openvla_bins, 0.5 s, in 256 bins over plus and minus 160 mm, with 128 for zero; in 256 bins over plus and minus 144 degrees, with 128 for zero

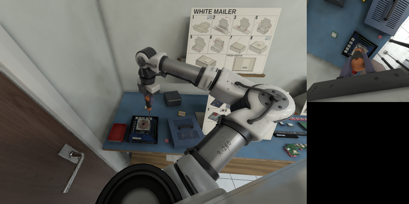R -24 -8 544, 1 71 71, 67 52 -53, 31. Base. Head -16 45. Camera 621, 0 -71 -71

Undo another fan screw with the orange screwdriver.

126 127 130 127 89 89 50 128 128 128 128 128
